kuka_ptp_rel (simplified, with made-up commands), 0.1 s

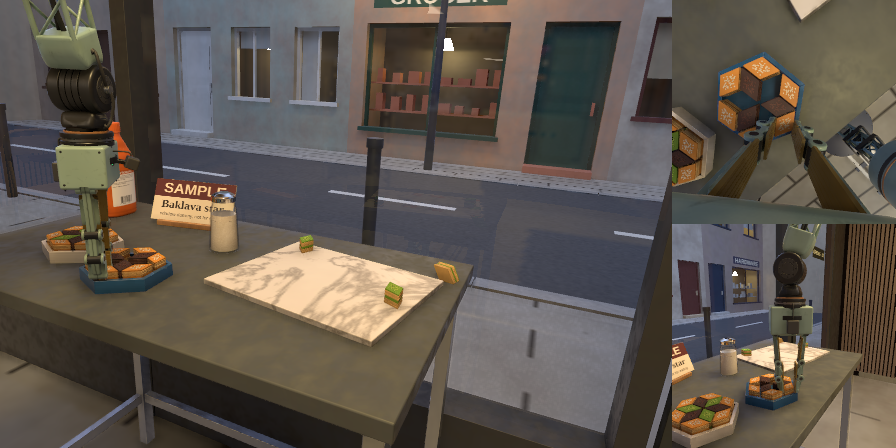R joints -20 32 130 0 18 71, 569 194 56, 0 0 -100, -78 -62 0, 33. Torso joints 223. Base. Camera -41 -590 420, 88 39 -28, 42 -91 5

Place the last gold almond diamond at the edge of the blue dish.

PTP_REL {A1 0.01, A2 0.05, A3 0.01, A4 0.01, A5 -0.05, A6 -0.01}
GRIP(38.0)
